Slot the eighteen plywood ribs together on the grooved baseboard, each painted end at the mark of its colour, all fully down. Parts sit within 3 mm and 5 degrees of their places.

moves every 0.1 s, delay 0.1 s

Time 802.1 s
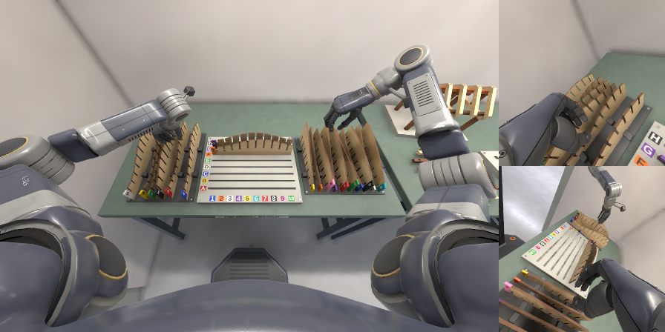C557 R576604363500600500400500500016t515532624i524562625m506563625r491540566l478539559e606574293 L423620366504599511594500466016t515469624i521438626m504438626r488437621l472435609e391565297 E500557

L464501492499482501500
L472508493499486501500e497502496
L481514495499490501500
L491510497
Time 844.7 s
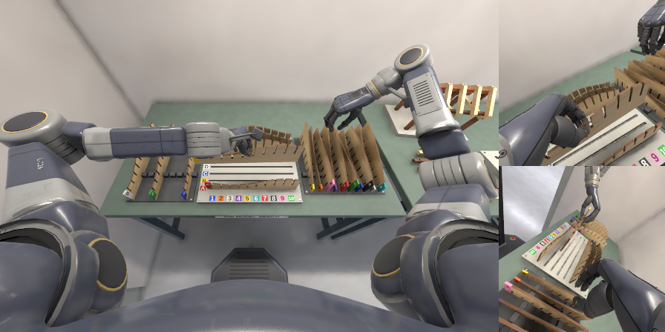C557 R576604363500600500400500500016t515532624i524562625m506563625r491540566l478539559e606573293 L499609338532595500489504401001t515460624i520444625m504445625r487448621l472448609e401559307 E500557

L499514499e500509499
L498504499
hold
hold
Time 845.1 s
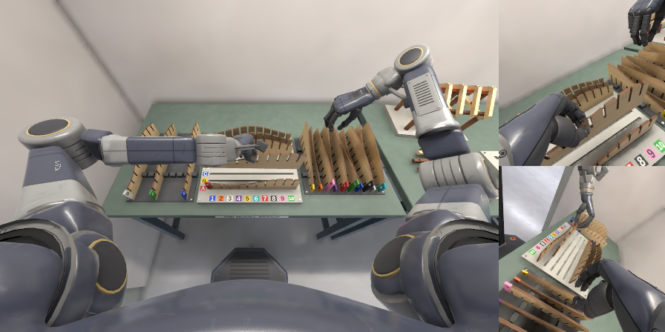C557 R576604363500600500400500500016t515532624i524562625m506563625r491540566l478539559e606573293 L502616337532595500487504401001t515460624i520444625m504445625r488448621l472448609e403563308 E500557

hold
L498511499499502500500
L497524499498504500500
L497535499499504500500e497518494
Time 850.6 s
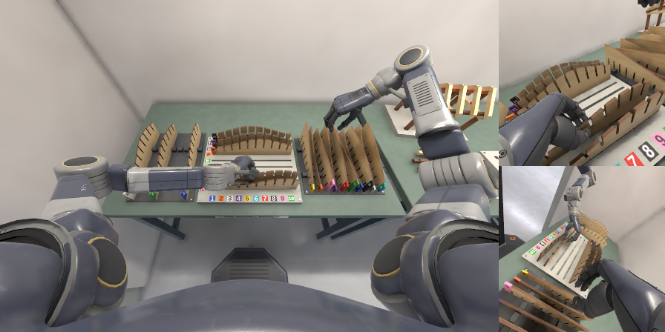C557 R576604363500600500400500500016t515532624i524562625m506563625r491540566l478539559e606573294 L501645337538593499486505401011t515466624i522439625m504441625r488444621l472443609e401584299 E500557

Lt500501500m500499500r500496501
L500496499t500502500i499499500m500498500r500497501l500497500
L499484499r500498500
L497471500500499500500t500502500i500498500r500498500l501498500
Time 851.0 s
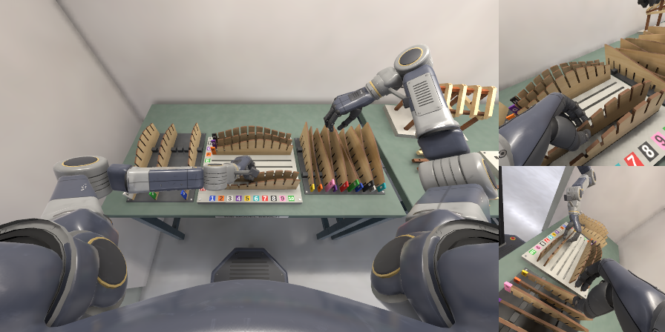C557 R576604363500600500400500500016t515532624i524562625m506563625r491540566l478539559e606573294 L501644337538593500486505401013t515467624i521439625m504439625r488439622l472437609e401584300 E500557

L490467502500493500500i500499500m500499500e493484503
L482471505500488499500e492487499
L475483507499484499500
L472495509499481500500
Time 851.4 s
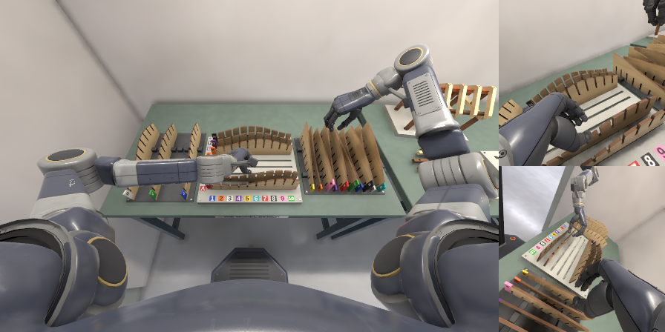C557 R576604363500600500400500500016t515532624i524562625m506563625r491540566l478539559e606573293 L497631338538592503495505400016t515469624i521438625m504438625r488437622l473435609e398578300 E500557

L472500509499481500500
L472500509499481500500e496507492
L472500509500481500500e497505494
L472500509500481500500e498506494
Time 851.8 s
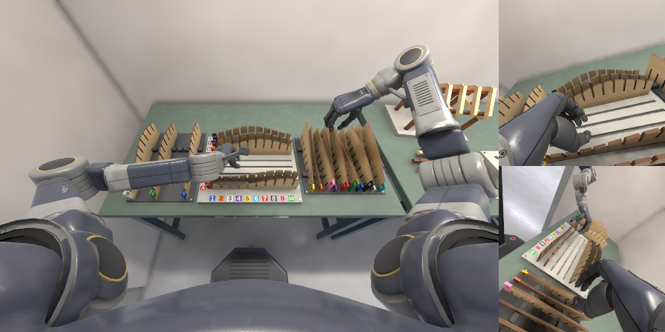C557 R576604363500600500400500500016t515532624i524562625m506563625r491540566l478539559e606573294 L485630343536592512524503403016t515469624i521438625m504438625r488437622l473435609e395581296 E500557

L472500510499481500500e499506495
L472500510499481500500e500506496
L472500509499481500500e501506497
L472499509499481500500e501505498
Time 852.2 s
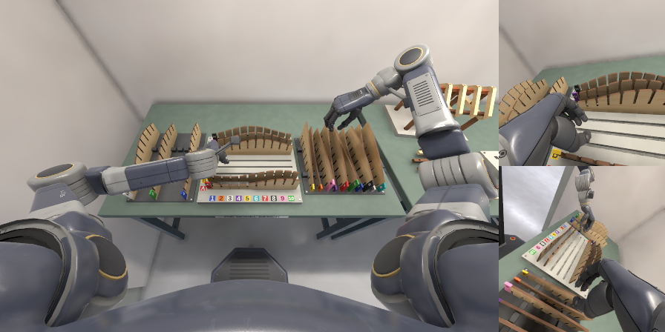C557 R576604363500600500400500500016t515532624i524562625m506563625r491540566l478539559e606573294 L473630348532592521550502414016t515469624i521438625m504438625r488437622l473435609e394583293 E500557

L472500509499480500500e502505499
L473500509500480500500e503505500
L473499510500481500500
L473499510499481500500
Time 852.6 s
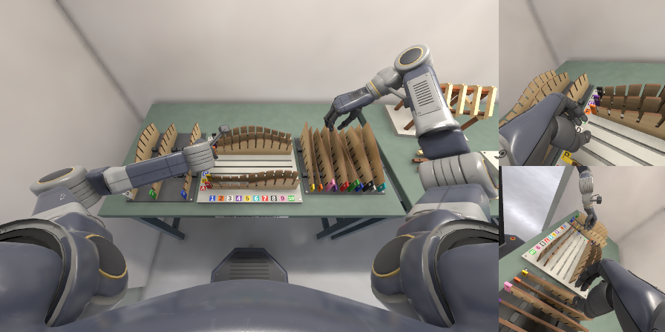C557 R576603363500600500400500500016t515532624i524562625m506563625r491540566l478539559e606573294 L460630353525593528574501432016t515469624i521438625m504438625r488437622l473435609e395585292 E500557

L472500510499481500500
L473500509499481500500e504502503
L473500509499481500500e504500504
L473499510500481501500e505500505
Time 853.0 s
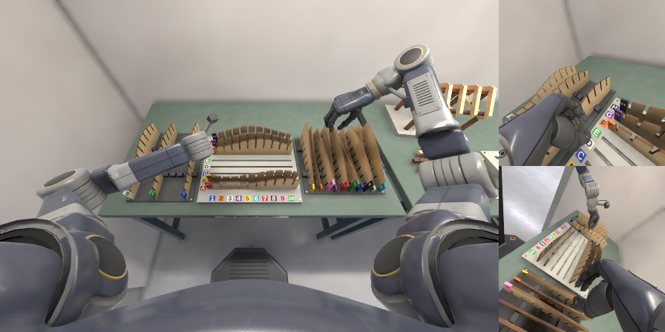C557 R576603363500600500400500500016t515532624i524562625m506563625r491540566l478539559e606573294 L448630358516593533590500456016t515469624i521438625m504438625r488437622l473435609e396587292 E500557

L473500510500481501500e506501505
L474502509499482500500e506502505
L480509507499486500500e506504503
L486514505500491500500e505506501
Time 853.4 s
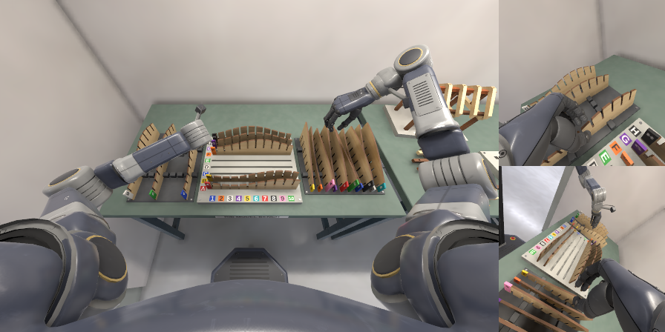C557 R576604363500600500400500500016t515532624i524562625m506563625r491540566l478539559e606573293 L435631363505594535599500486016t515469624i521438625m504438625r488437622l473435609e399589294 E500557

L493510502500495500500
L498503499
hold
hold
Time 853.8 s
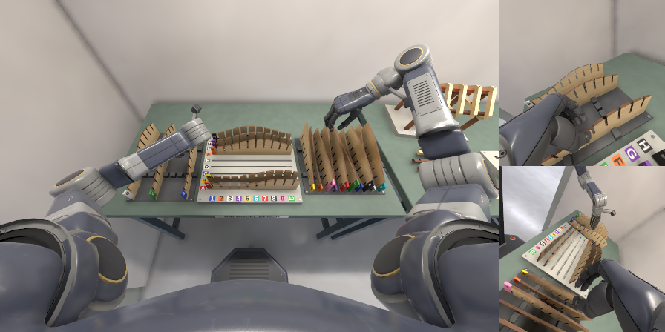C557 R576604363500600500400500500016t515532624i524562625m506563625r491540566l478539559e606573293 L433635364503594535600500492016t515469624i521438625m504438625r488437622l473435609e399590294 E500557

hold
L500507499
L501515499501501500500
L501517498
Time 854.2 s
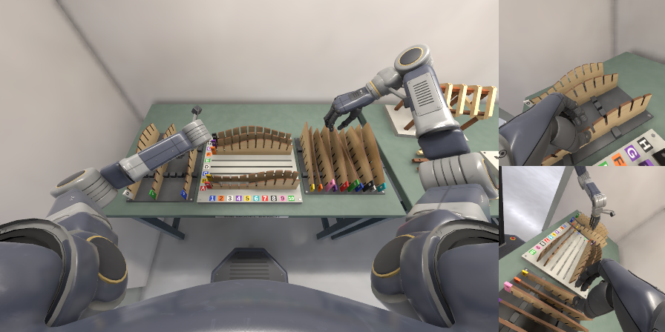C557 R576603363500600500400500500016t515532624i524562625m506563625r491540566l478539559e606573293 L433637364503594535600500492016t515469624i521438625m504438625r488437622l473435609e400590293 E500557

L500514498
L499508499
hold
hold
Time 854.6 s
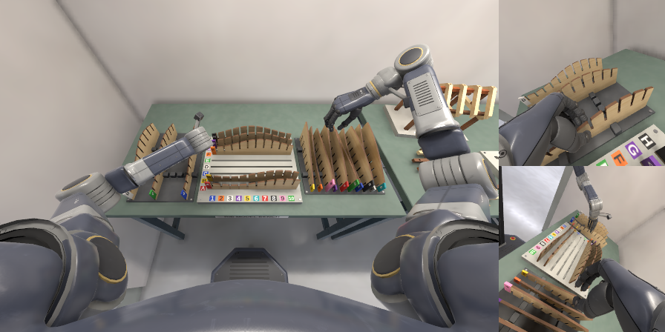C557 R576603363500600500400500500016t515532624i524562625m506563625r491540566l478539559e606573293 L433642364503593536600500491016t515469624i521438625m504438625r488437622l473435609e400593292 E500557

Lt500495500i500504500m500504500r500504500l500504500
Li500505500m500505500r500505500l500505500
Lt500495500i500505500m500505500r500505500l500505500
Lt500495500i500506500m500505500r500505500l500505500
Lt500495500i500506500m500505500r500505500l500505500
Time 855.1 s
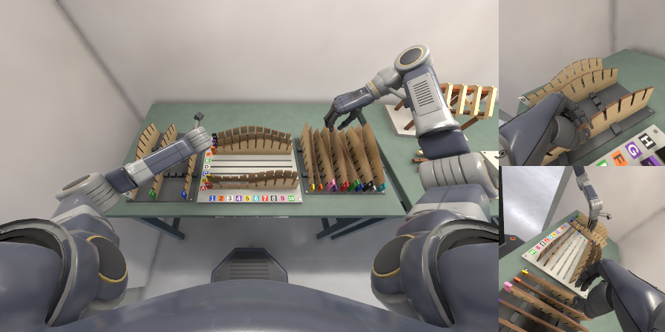C557 R576604363500600500400500500016t515532624i524562625m506563625r491540566l478539559e606573293 L433642364503593536600500491007t515464624i521442626m504442625r488441622l473439609e400593292 E500557

Lt500497500m500505500r500505500l500506500
Lt500496499i500504499m500501500r500507500l500507500
L500500499t501488495i499507497m500502498
Lt502480492i499510495m500503497r500503499
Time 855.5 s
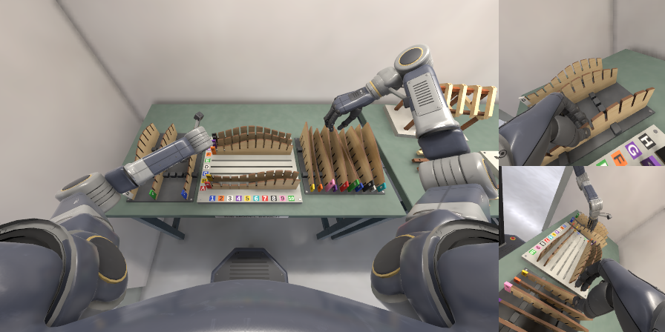C557 R576604363500600500400500500016t515532624i524562625m506563625r491540566l478539559e606573294 L433642364503593536600500491003t515464625i521445626m504446626r487447622l472446610e400593292 E500557

Lt502478491i499511495m500504497r501504498
Lr501505498
Lr501505498
hold
Lm501504499
hold
L500498499
L500489499e499493505
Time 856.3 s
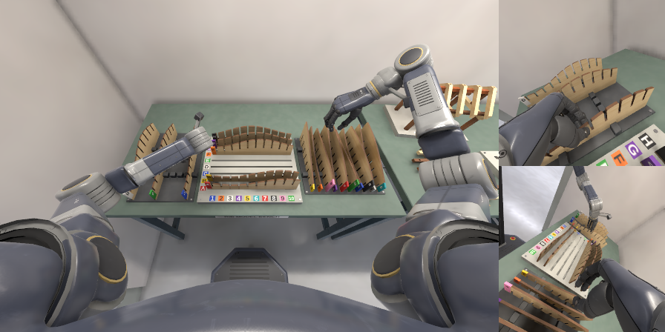C557 R576603363500600500400500500016t515532624i524562625m506563625r491540566l478539559e606573293 L433642364503593535600500491001t515462624i521446625m504446625r487448622l473449610e400593292 E500557

L500478498e497489506
L500466498501502502500e496486507
L501457498502503504500e496483508
L500450499502503504500e496479510
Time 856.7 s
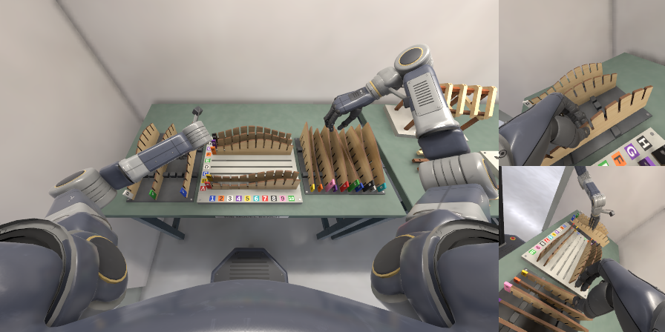C557 R576604363500600500400500500016t515532624i524562625m506563625r491540566l478539559e606573293 L433634364503593536599501490001t516461624i521445626m504447625r487449622l473449610e399589294 E500557

L500447499e496477511
L501446498501501501500e498476512
L505449498500503500500e497468513
L514464496500510500500e495465510
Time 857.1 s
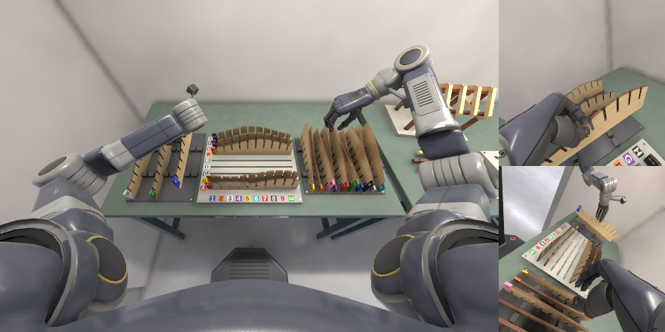C557 R576604363500600500400500500016t515532624i524562625m506563625r491540566l478539559e606574293 L433611363500593538599505487001t516461624i521445626m504447625r487450622l473449610e397579298 E500557

L522482493500516500500e494467505
L526494491500518500500e495470503
L526498492499518501500e498479503
L527499492499519501500e500490502
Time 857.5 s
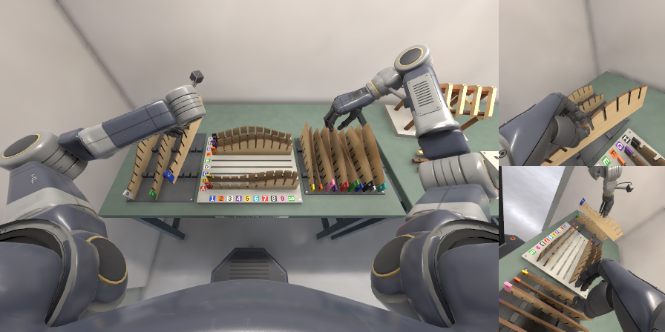C557 R576604363500600500400500500016t515532624i524562625m506563625r491540566l478539559e606573293 L442601361507593537594505467001t516461624i521445626m504447625r487450622l473449610e395565301 E500557

L527499492499519500500t500480492i499513495e500495501
L527500492499519500500e500497501
L527499492500519500500
L527499492500519500500
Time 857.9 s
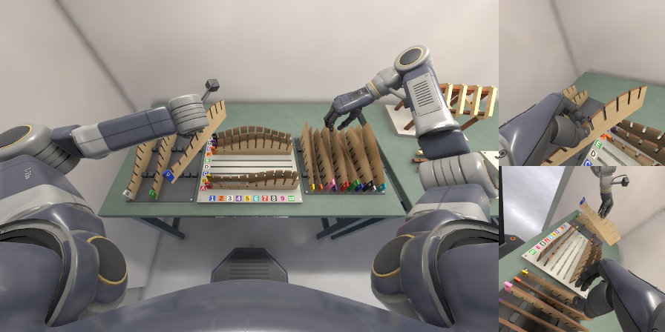C557 R576604363500600500400500500016t515532624i524562625m506563625r491540566l478539559e606573293 L455601358516593532581506442001t516461624i521444626m504447625r487450622l473449610e395561302 E500557

L526499492500518500500
L527499493500518500500e501498502
L527499493499519500500e503503502
L527499492499519500500e504507502
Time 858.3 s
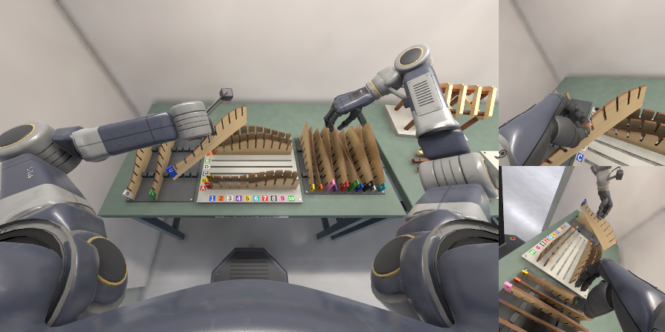C557 R576604363500600500400500500016t515532624i524562625m506563625r491540566l478539559e606573293 L467601355524594526562506422001t516461624i521444626m504447625r487450622l473449610e396561302 E500557

L527499492500519500500e503505502
L527499493500519500500e504500503
L527499493500518500500e504498504
L527499493500518500500t499481493i499514495
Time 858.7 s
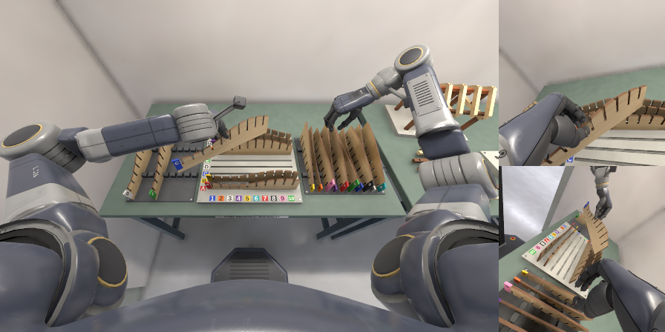C557 R576604363500600500400500500016t515532624i524562625m506563625r491540566l478539559e606573293 L479601352529594517537505407001t516461624i521444626m504447625r487450622l473449610e397563304 E500557

L527499492499519500500
L527499492499519500500
L527501493500518500500
L526508493500517500500e509503506
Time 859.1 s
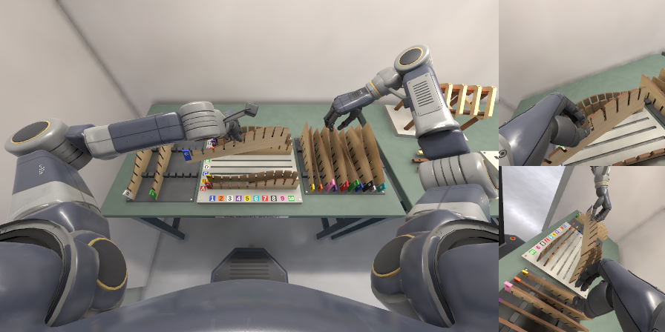C557 R576604363500600500400500500016t515532624i524562625m506563625r491540566l478539559e606573293 L493602348532595506506504400001t516461624i520444626m504447625r487450622l473449610e401563307 E500557

L523516493500515500500e509505505
L514521495500510500500
L504522498
L499514498
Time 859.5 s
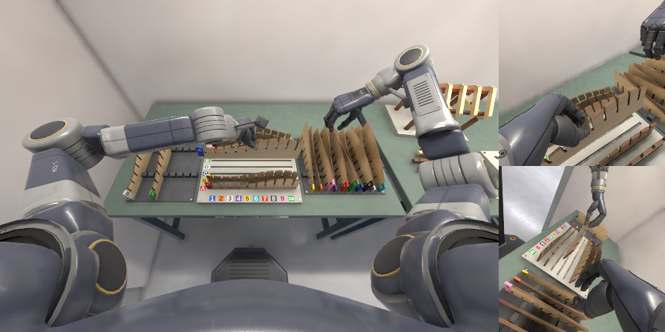C557 R576604363500600500400500500016t515532624i524562625m506563625r491540566l478539559e606573293 L501608346532595500488504401001t516461624i520445626m504447625r487450622l473449610e403565308 E500557

L499504499
L499500499
hold
hold
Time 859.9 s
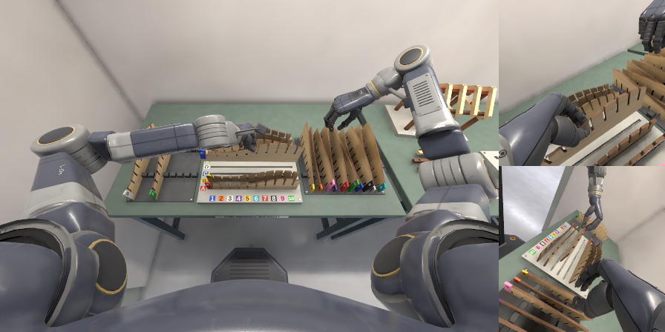C557 R576604363500600500400500500016t515532624i524562625m506563625r491540566l478539559e606573293 L502612346532595500487504401001t516461624i520444626m504447625r487450622l473449610e403568307 E500557

hold
L499510499502504500500
L499524499504507499500e494513492
L498536499503505499500e495521490
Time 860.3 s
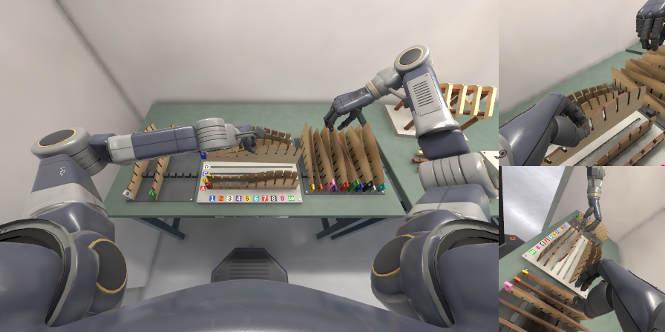C557 R576604363500600500400500500016t515532624i524562625m506563625r491540566l478539559e606573293 L502615346532595500483506402001t516461624i520445626m504447625r487450622l473449610e403569307 E500557

L499540498502502499500e500524491
L499534498501501500500e502522492
L499525498e502516494
L499518499e501511496
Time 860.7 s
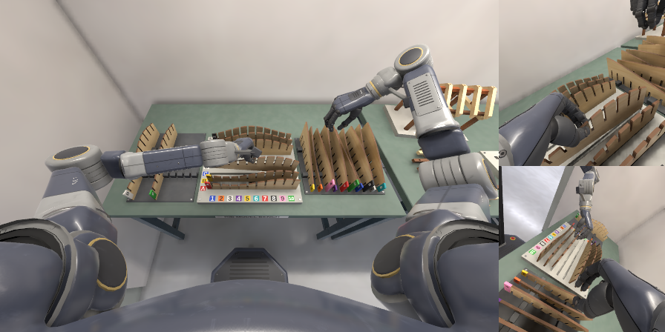C557 R576604363500600500400500500016t515532624i524562625m506563625r491540566l478539559e606573293 L501631346533594501480508402001t515461624i520445626m504447625r487450622l473449610e402579303 E500557

L500512498e502507498
L499506499500499500500
L499503499500498500500
L499502499500497500500t498481492i500514494m500502499
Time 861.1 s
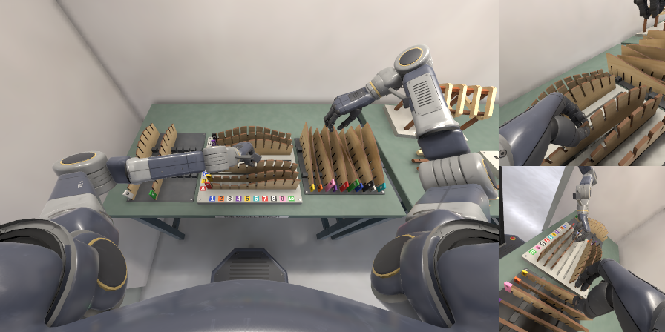C557 R576604363500600500400500500016t515532624i524562625m506563625r491540566l478539559e606573293 L501636346533594502481508402001t515461624i520445626m504447625r487450622l473449610e402582301 E500557

L500501499500497500500
L500500499500497500500
L500501499500497500500
L500501499500500500500
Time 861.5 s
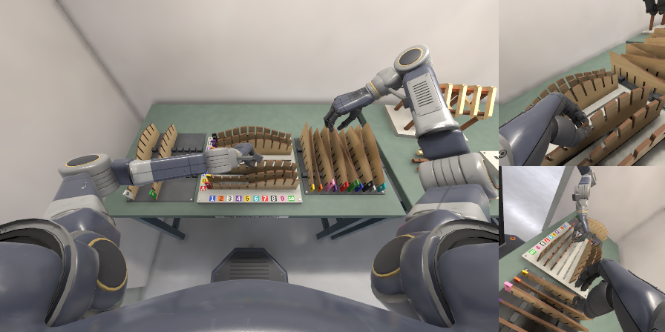C557 R576604363500600500400500500016t515532624i524562625m506563625r491540566l478539559e606574293 L501637346533595503485508401001t515461624i521445626m504446625r487449622l473449610e403584301 E500557

L499500499501502500500
L498500499501502500500
hold
hold
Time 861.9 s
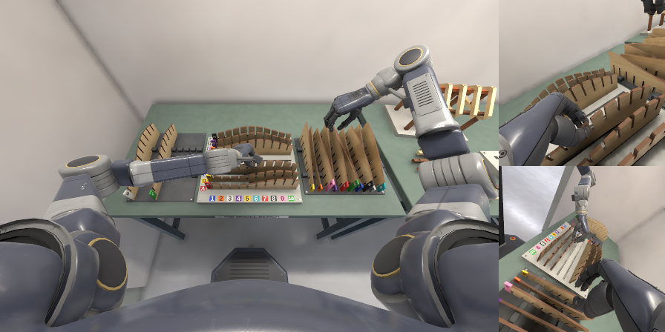C557 R576604363500600500400500500016t515532624i524562625m506563625r491540566l478539559e606574293 L501637346533594503484509402001t515461624i521445626m504446625r487449622l473449610e403585300 E500557

Li499513495r501505498
hold
hold
L501495499498498502500
L502493499497496505500
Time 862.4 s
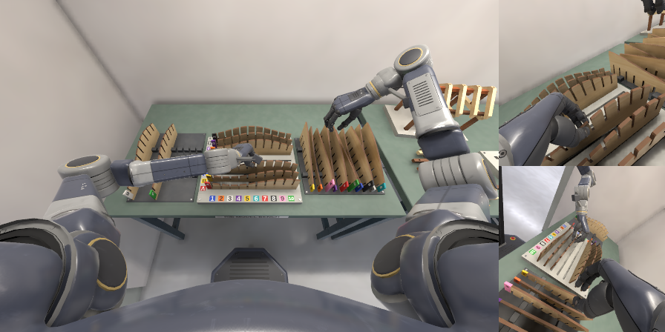C557 R576604363500600500400500500016t515532624i524562625m506563625r491540566l478539559e606574293 L501637346533594503484509402001t515461624i521445626m504446625r487449622l473449610e403585300 E500557

L501495499499496504500
L500498499500496501500
L499499498500497500500
L499499498500497500500
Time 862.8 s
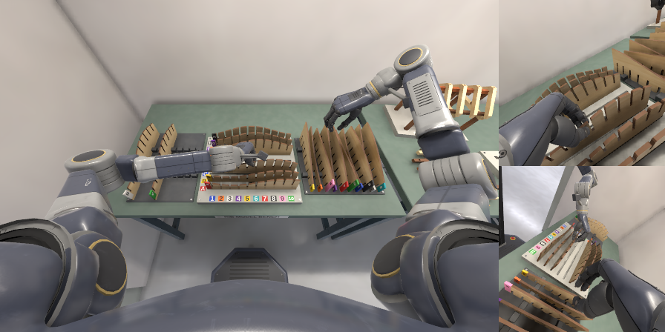C557 R576604363500600500400500500016t515532624i524562625m506563625r491540566l478539559e606574293 L502636346528596502489506401001t515461624i521445626m504446625r487449622l473449610e406584303 E500557

hold
hold
Lr501506497
hold
hold
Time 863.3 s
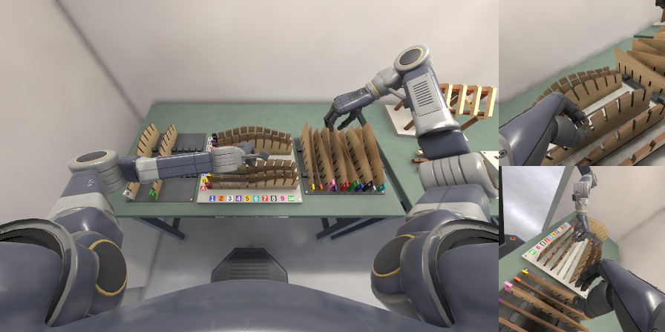C557 R576604363500600500400500500016t515532624i524562625m506563625r491540566l478539559e606574293 L502636346528596503492506401001t515461624i521445626m504446625r487449622l473449610e407584304 E500557

L500502498503501500500
L501505498506502499500e498505496
L502507497504502498500e498506496
L502508498502501497500e499506496
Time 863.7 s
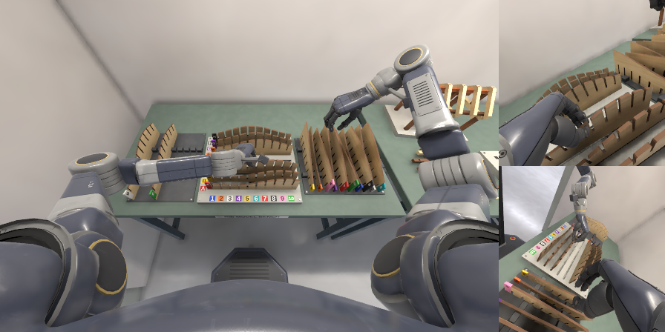C557 R576604363500600500400500500016t515532624i524562625m506563625r491540566l478539559e606574294 L502637347529595507490511401001t515461624i521445626m504446625r487449622l473449610e407585303 E500557

L501509499500500497500e499507495
L500509498500500497500e498508493
L498510498500500496500e496508491
L497511498500500496500
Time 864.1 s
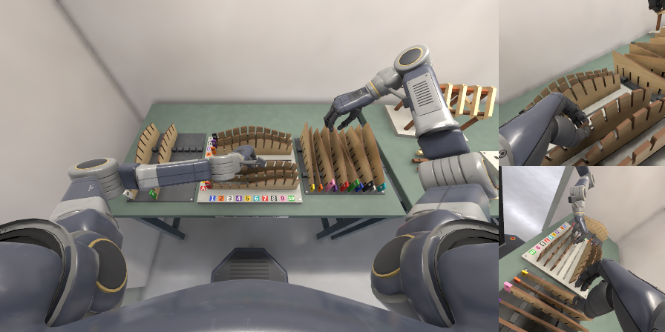C557 R576604363500600500400500500016t515532624i524562625m506563625r491540566l478539559e606573294 L502639347533594508490512401001t515461624i521445626m504446625r487449622l473449610e406588301 E500557

L498509498t500481493
hold
L500502499
L499501499
